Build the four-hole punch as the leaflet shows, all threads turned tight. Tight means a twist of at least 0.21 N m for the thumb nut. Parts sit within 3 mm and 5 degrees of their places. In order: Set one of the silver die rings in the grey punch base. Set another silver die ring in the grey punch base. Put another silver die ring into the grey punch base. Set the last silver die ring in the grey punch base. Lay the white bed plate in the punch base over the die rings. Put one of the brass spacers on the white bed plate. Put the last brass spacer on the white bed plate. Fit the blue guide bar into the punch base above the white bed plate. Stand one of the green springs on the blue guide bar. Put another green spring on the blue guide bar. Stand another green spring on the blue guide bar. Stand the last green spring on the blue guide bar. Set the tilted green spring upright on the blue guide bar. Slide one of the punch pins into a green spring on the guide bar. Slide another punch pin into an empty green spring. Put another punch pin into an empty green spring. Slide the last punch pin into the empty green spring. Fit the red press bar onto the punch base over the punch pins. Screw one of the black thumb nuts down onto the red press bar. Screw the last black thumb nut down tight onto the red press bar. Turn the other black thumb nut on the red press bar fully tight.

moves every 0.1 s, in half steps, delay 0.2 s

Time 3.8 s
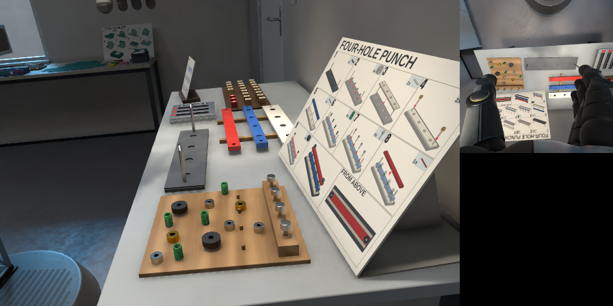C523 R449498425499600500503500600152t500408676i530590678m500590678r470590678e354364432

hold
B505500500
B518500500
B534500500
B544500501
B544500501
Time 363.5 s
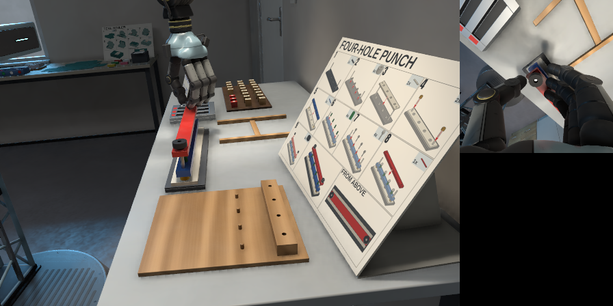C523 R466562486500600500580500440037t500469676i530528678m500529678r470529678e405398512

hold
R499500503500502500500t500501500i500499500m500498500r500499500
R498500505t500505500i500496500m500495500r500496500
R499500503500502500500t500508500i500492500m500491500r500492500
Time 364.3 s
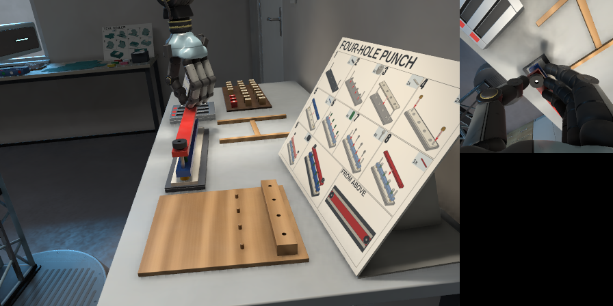C523 R466562487500600500580500440026t500475676i530522678m500524679r470522678e405398512

R498500501500506500500t500522490i500490496m500486494r500490496
R498500501500526500500t500520491i500491497m500486495r500491497
R500498500500546500500t500519492i500492498m500482495r500492498e493514528
R502498499500554500500t500518493m500480494
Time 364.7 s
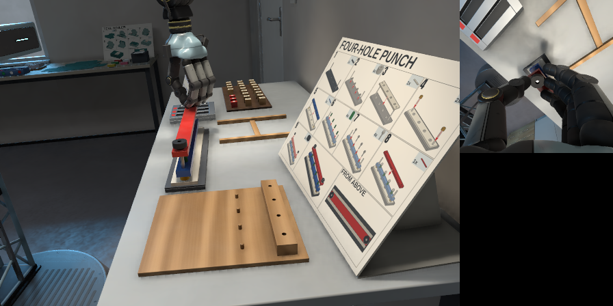C523 R466562487500600500579500438024t500478674i530519676m500525678r470519676e405398513

R501498497500552500500
R503500497500534500500t500518493i500498500m500478493r500498500
R504500499500514500500m500478493
Rt500518493i500498500m500478493
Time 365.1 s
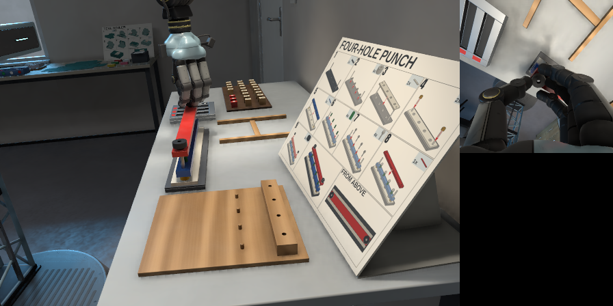C523 R465562488500600500553500415023t500481674i530511674m500527679r470511674e403400518

R503500497r500499500
hold
Rt500517493
Ri500501500
Rt500516494
R503500497500504500500t500515495i500501501m500479494r500501501
R503500497500524500500
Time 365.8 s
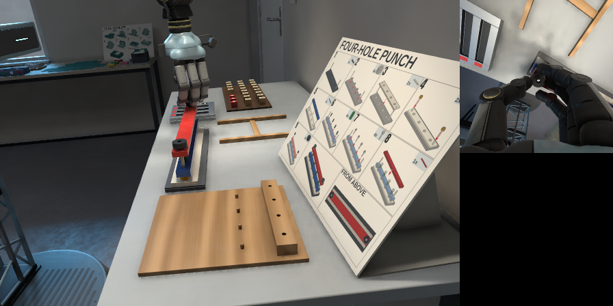C523 R465562488500600500548500412022t500481674i530509674m500526679r470510674e403401519

R504502499500546500500e494516525
R504502499499556498500t500514494i500501500m500481493r500501500
R501502497499552498500t500513495m500481494
R501502497500534500500t500511496i500502501m500482494r500502501
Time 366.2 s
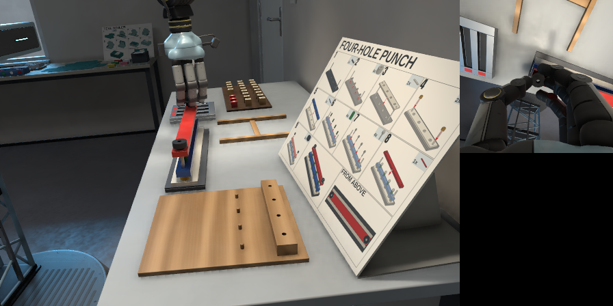C523 R466562488500600500527500404021t500481675i530510675m500525679r470511675e402402521

hold
hold
Rt500510496
hold
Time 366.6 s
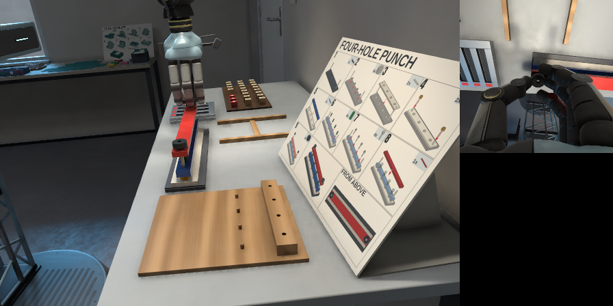C523 R466562488500600500509500400022t500480675i530512676m500525679r470513676e401404524

Rt500509497i500501500r500501500
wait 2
R499504498500526500500e496514518
R501504496500548500500
R501502497500556500500
R501504497500554500500t500511496
R501504497500536500500
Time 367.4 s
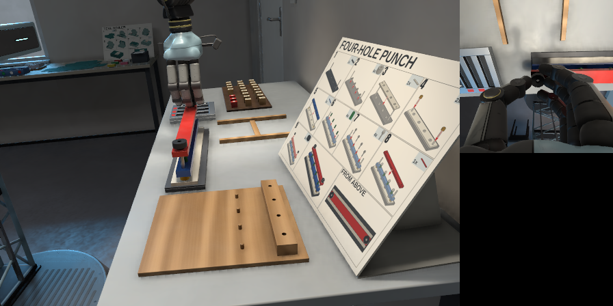C523 R466562488500600500492500400022t500480675i530513676m500525679r470513676e400406527

hold
R499504498498504501500
hold
hold
